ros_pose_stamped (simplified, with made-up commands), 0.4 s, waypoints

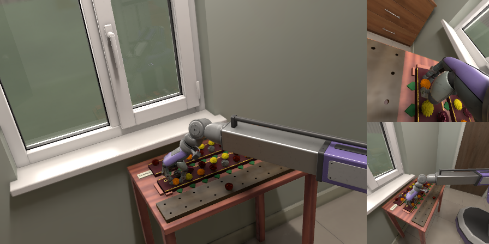R 623 632 32, 0 0 -100, 28 96 0, 19, tips 14 29 121, 24 63 123, 6 64 122, -8 29 64, -17 31 56. Camera -427 711 804, 88 -11 -46, -19 -97 -12
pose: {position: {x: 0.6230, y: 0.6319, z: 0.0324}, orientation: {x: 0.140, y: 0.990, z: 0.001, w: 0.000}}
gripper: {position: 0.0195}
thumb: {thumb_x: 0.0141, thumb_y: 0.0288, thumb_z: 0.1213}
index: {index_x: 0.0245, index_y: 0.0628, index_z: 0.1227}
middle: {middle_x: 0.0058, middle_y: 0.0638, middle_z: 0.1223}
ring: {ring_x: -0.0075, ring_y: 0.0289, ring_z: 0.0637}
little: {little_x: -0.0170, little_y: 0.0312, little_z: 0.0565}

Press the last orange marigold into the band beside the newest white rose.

pose: {position: {x: 0.6228, y: 0.6319, z: 0.0330}, orientation: {x: 0.140, y: 0.990, z: 0.000, w: 0.000}}
gripper: {position: 0.0202}
thumb: {thumb_x: 0.0141, thumb_y: 0.0277, thumb_z: 0.1213}
index: {index_x: 0.0245, index_y: 0.0638, index_z: 0.1227}
middle: {middle_x: 0.0058, middle_y: 0.0648, middle_z: 0.1223}
ring: {ring_x: -0.0085, ring_y: 0.0289, ring_z: 0.0637}
little: {little_x: -0.0166, little_y: 0.0312, little_z: 0.0572}
